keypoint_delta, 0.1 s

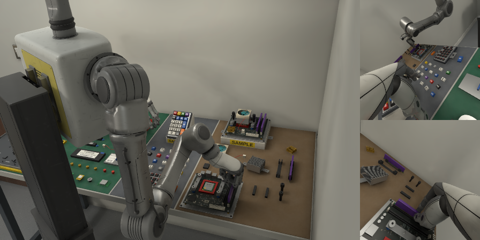R 129 820 915, 5 100 -2, 93 -5 -35, 0, tips 17 41 133, 18 57 135, 7 49 68, -11 46 60. L -216 747 1274, 1 100 0, -76 0 65, 104, tips 9 10 133, 25 -112 135, 7 -113 135, -11 -113 131. Base. Camera 880, -4 51 86, 100 7 0

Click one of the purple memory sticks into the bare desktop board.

R500505500495500502504500499t503526489i505475487m500500500r500500500 L501500500499500500499500500 B500500500
